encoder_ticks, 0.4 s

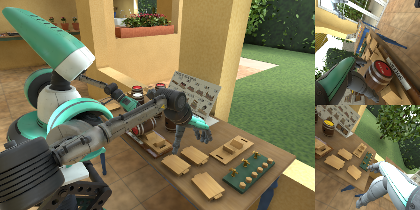R joints 73 137 -45 136 116 -57 9, 322 -403 306, 0 0 -100, 100 0 0, 96, tips 15 -12 123, 21 106 124, 4 106 125, -13 107 122, -28 104 102. L joints 97 71 -101 131 78 -27 -35, 448 91 131, 50 -12 -86, -1 99 -14, 96, tips 15 10 123, 21 -107 123, 4 -106 126, -13 -107 122, -28 -100 105. Torso joints 204. Base. Camera -100 -756 712, 57 69 -44, 78 -63 2
2884,3604,1538,3593,3372,1402,2152,96,15,-12,123,21,106,124,4,106,125,-13,107,122,-28,104,102,3156,2857,902,3543,2938,1737,1646,96,15,10,123,21,-107,123,4,-106,126,-13,-107,122,-28,-100,105,204,0,0,2048

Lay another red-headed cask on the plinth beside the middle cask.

2884,3604,1538,3594,3372,1402,2152,96,15,-12,123,21,106,124,4,106,125,-13,107,122,-28,104,102,3168,2883,914,3569,2949,1719,1651,96,15,13,123,21,-106,123,4,-107,125,-13,-107,122,-28,-105,102,204,0,0,2048
